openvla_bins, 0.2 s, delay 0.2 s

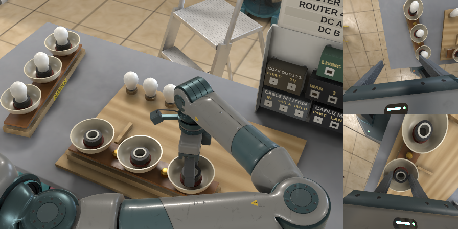R 50 146 1214, 1 72 69, 17 -68 71, 57. L -585 -318 1354, 1 72 70, 90 29 -31, 128. Base. Camera 1917, -1 -72 -70

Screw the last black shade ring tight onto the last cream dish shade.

128 129 128 127 66 68 113 128 128 128 128 128 128 255 128 128 128
